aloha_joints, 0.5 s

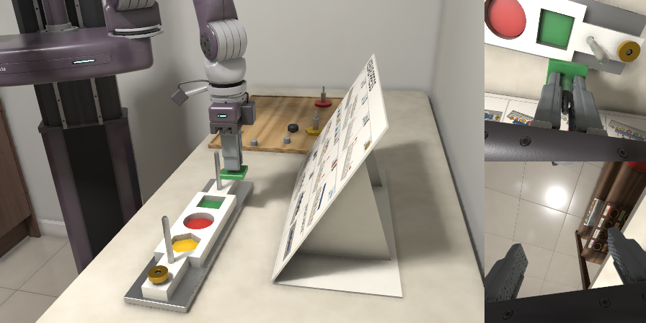R joints -16 -6 27 116 0 42 16, 333 -110 310, 0 0 -100, 0 100 0, 94. L joints 22 37 30 93 -2 21 45, 416 337 111, 0 1 -100, -91 42 1, 15. Torso joints 845. Base. Camera 1166 206 465, -89 17 -42, 22 97 -6
[0.386, 0.642, 0.519, 1.617, -0.034, 0.360, 0.780, 0.16, -0.284, -0.100, 0.473, 2.030, -0.003, 0.738, 0.286, 1.00, 0.845, 0.000, 0.000, 0.000]

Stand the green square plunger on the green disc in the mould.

[0.270, 0.720, 0.574, 1.597, -0.013, 0.246, 0.829, 0.00, -0.283, -0.101, 0.474, 2.031, -0.002, 0.738, 0.284, 1.00, 0.845, 0.000, 0.000, 0.000]
